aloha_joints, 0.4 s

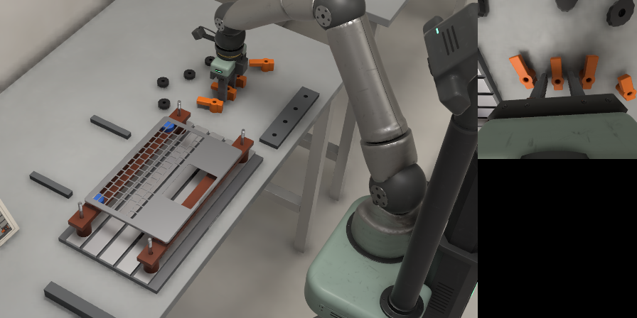R joints 22 33 5 96 -3 50 -22, 554 -170 9, 0 0 -100, 12 -99 0, 40. Torso joints 448. Base. Camera -190 1128 1349, 32 -60 -73, -85 -52 5
[0.385, 0.583, 0.089, 1.681, -0.061, 0.881, -0.389, 0.36, 0.448, 0.000, 0.000, 0.000]

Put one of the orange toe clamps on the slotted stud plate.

[0.386, 0.580, 0.089, 1.680, -0.060, 0.886, -0.389, 0.16, 0.448, 0.000, 0.000, 0.000]
